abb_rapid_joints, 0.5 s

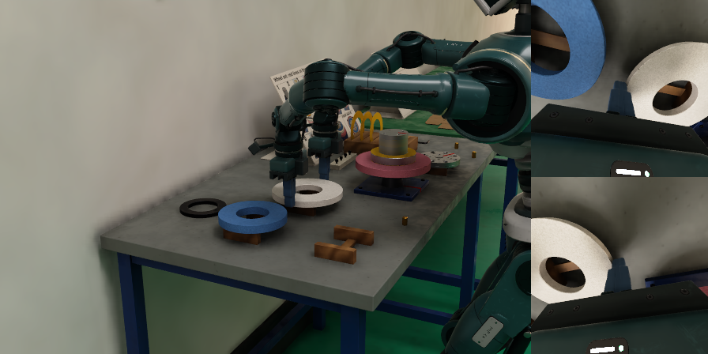R joints 94 10 -114 77 -79 67 64, 502 -17 44, 1 3 -100, -1 -100 -3, 0. L joints 99 34 -120 89 -80 64 51, 504 181 46, 0 -3 -100, 1 -100 3, 0. Torso joints 419. Base. Camera -205 1557 620, 47 -83 -31, -88 -48 -3
T_ROB_R: MoveAbsJ [94.4,10.1,-114.3,76.6,-79.3,66.5,64.0], vmax, fine, tool0;
T_ROB_R: g_MoveTo 0.0;
T_ROB_L: MoveAbsJ [99.2,33.7,-120.4,88.7,-79.9,64.0,50.9], vmax, fine, tool0;
T_ROB_L: g_MoveTo 0.0;
Set_torso [419.3];
Set_base [0.0,0.0,0.0];

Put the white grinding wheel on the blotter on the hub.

T_ROB_R: MoveAbsJ [95.9,9.5,-113.3,77.5,-78.4,67.7,65.1], vmax, fine, tool0;
T_ROB_L: MoveAbsJ [101.2,32.2,-119.9,89.9,-78.7,65.2,52.7], vmax, fine, tool0;
Set_torso [421.1];
Set_base [0.1,0.1,0.0];
